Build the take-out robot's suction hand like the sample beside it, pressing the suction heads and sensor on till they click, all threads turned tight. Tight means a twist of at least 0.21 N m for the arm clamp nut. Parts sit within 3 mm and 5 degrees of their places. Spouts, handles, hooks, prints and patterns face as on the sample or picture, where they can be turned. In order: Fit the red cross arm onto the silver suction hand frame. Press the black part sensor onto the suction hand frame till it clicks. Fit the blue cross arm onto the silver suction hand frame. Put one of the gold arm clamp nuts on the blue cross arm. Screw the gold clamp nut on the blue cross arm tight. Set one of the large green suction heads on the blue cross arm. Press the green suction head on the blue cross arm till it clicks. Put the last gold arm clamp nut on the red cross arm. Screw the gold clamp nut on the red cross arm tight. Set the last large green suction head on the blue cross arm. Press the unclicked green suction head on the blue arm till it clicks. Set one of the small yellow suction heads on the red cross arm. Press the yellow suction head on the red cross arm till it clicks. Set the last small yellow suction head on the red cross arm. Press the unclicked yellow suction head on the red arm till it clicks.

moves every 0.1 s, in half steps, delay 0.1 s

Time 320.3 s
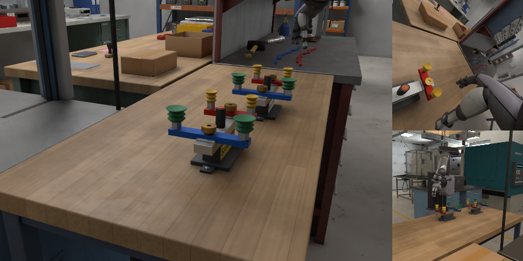C521 R572527501500600500499500600080t513493604i520585605m506586605r492533556e599442421

done
